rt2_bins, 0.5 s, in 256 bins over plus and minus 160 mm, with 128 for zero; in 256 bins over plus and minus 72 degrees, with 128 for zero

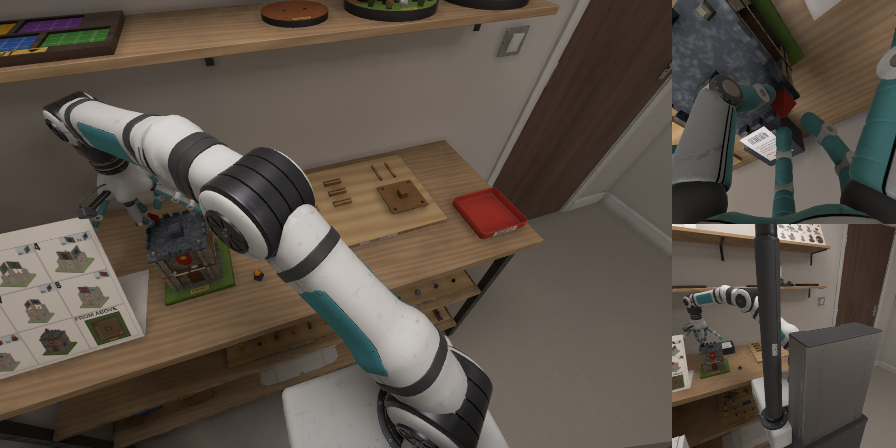R 606 432 192, 8 1 -100, 100 5 8, 36, tips 0 -27 147, 113 -36 129, 15 21 147, -15 21 147, -112 -36 129. Base. Head -18 49. Camera 16 166 716, 62 -20 -76, -30 -95 0

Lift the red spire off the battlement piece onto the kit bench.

0 128 128 118 128 128 128 204 128 130 128 128 128 128 126 125 128 129 126 128 128 128 128 128 128 128 128 128
